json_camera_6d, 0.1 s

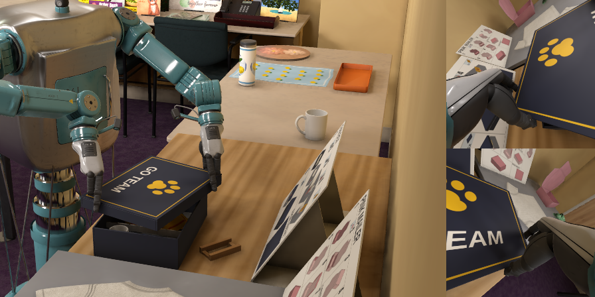R -304 118 1633, -3 92 38, 25 38 -89, 48, tips 13 4 126, 13 89 127, 6 45 63. L -34 78 1751, -2 92 38, -25 -38 89, 48, tips 13 -4 125, 13 -88 128, 6 -45 63. Base. Camera 865, 2 -93 -38
{"right": {"position": [-0.304, 0.118, 1.633], "rotation": [0.968, -0.069, 0.240, 0.248, 0.378, -0.892], "gripper": 0.048, "thumb": [0.013, 0.004, 0.126], "index": [0.013, 0.089, 0.127], "middle": [0.006, 0.045, 0.063]}, "left": {"position": [-0.034, 0.078, 1.751], "rotation": [-0.968, 0.074, -0.240, -0.250, -0.376, 0.892], "gripper": 0.048, "thumb": [0.013, -0.004, 0.125], "index": [0.013, -0.088, 0.128], "middle": [0.006, -0.045, 0.063]}, "base": [0.000, 0.000, 0.000]}

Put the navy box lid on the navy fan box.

{"right": {"position": [-0.301, 0.116, 1.633], "rotation": [0.968, -0.075, 0.238, 0.249, 0.376, -0.893], "gripper": 0.033, "thumb": [0.020, 0.012, 0.127], "index": [0.015, 0.082, 0.129], "middle": [0.006, 0.045, 0.063]}, "left": {"position": [-0.039, 0.077, 1.748], "rotation": [-0.969, 0.069, -0.238, -0.246, -0.373, 0.895], "gripper": 0.033, "thumb": [0.019, -0.017, 0.126], "index": [0.014, -0.086, 0.128], "middle": [0.006, -0.045, 0.063]}, "base": [0.000, 0.000, 0.000]}
